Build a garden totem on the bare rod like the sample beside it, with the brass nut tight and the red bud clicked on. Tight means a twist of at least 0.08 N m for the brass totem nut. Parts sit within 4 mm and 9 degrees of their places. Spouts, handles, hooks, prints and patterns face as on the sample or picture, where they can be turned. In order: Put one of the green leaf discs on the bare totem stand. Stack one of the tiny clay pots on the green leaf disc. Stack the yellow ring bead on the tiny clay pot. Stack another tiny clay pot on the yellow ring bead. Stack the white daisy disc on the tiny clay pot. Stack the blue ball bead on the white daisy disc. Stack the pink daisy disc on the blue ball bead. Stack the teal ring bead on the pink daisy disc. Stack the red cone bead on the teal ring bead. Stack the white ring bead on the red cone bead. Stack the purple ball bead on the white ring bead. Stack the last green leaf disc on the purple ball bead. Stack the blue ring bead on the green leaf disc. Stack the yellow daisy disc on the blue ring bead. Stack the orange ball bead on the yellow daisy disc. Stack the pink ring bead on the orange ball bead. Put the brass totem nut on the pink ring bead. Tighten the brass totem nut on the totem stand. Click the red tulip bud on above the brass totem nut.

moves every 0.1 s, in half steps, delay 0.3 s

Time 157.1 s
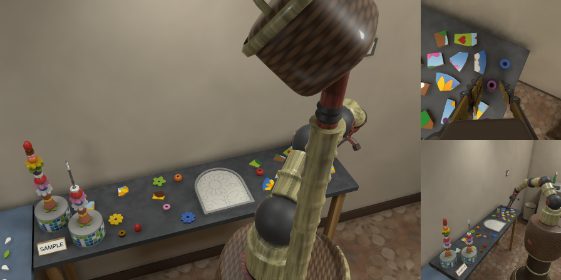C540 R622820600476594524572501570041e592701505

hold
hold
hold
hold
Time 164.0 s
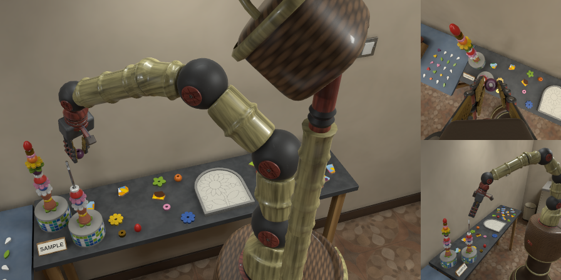C540 R384724498478594525573499568032e490624440

hold
R504496501
hold
hold
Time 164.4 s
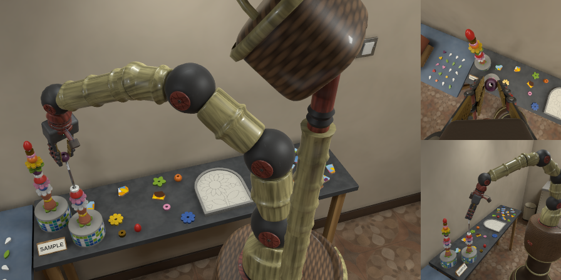C540 R378724496477594525573500568032e487625440

hold
hold
hold
R504496501
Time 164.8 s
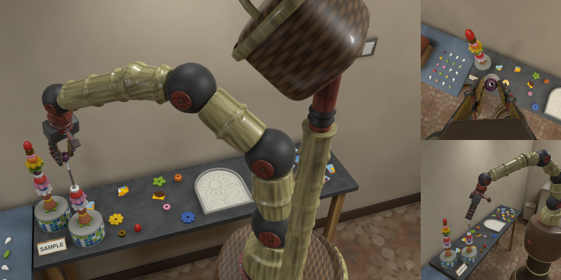C540 R378724496477594525573500568032e487625440

R507498504
hold
hold
hold
hold
